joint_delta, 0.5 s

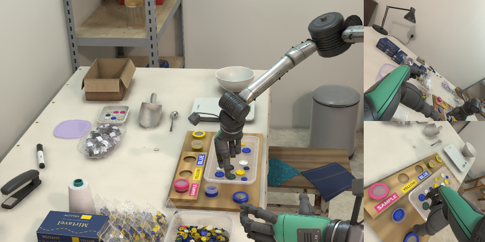R joints 74 56 -95 87 -121 79 -58, 495 -350 64, -3 25 -97, 13 -96 -25, 50, tips 15 3 124, 15 91 125, 6 44 74, -10 40 66, -21 39 60. L joints -13 15 7 129 67 -47 39, 436 117 274, 22 -96 -19, -97 -23 3, 96, tips 15 12 123, 21 -106 124, 4 -106 125, -13 -107 122, -28 -104 102. Torso joints 303. Camera 596 999 912, 1 -89 -46, -100 1 -4

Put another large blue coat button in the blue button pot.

R484486496474495481503499t500500500i500500500m500500500r500500500l500500500
